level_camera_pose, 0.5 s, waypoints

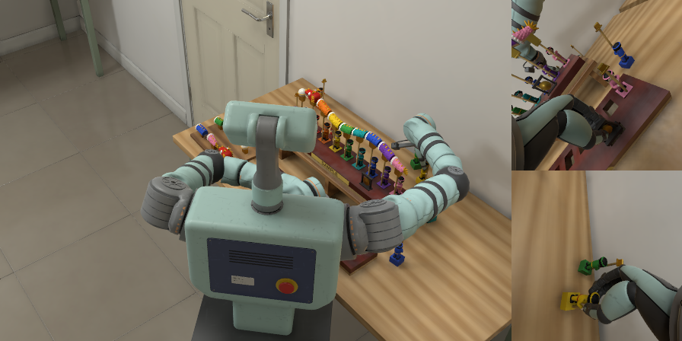R 507 1304 1467, 22 95 -24, 30 17 94, 15, tips 13 27 104, 20 54 105, 5 55 105. L 191 1310 1201, -9 100 0, -84 -8 -54, 0, tips 13 -31 104, 20 -44 106, 6 -43 105. Base. Camera 1381, -1 67 74, 100 2 0
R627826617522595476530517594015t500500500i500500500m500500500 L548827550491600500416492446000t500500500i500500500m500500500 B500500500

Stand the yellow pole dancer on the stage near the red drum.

R625809614522595476530517594000t500508498i500496499m500495498 Lt500490497i498504498m498507495
